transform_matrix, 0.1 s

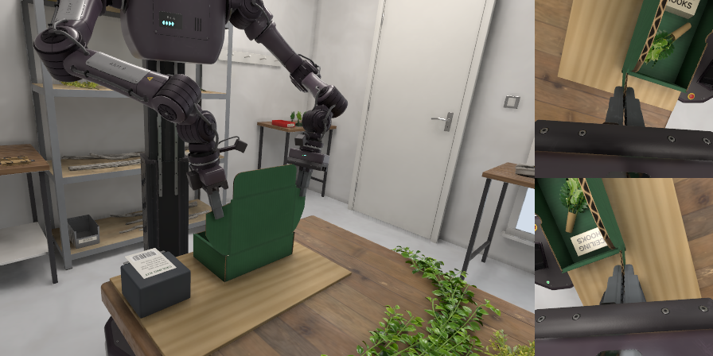R 490 -15 204, 2 25 -97, 100 -4 1, 2. L 428 268 204, 11 -22 -97, -90 -43 -1, 2. Base. Camera 1177 -292 517, -82 49 -29, 49 87 7
right matrix: 0.035 0.999 0.019 0.490 0.969 -0.039 0.245 -0.015 0.246 0.009 -0.969 0.204; gripper: 0.002
left matrix: 0.412 -0.904 0.109 0.428 -0.878 -0.426 -0.218 0.268 0.244 -0.006 -0.970 0.204; gripper: 0.002
base: 0.000 0.000 0.000

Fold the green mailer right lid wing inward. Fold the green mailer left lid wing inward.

right matrix: 0.178 0.983 0.054 0.485 0.953 -0.186 0.239 -0.014 0.245 0.009 -0.969 0.204; gripper: 0.004
left matrix: 0.545 -0.827 0.141 0.423 -0.802 -0.563 -0.199 0.265 0.244 -0.005 -0.970 0.203; gripper: 0.004
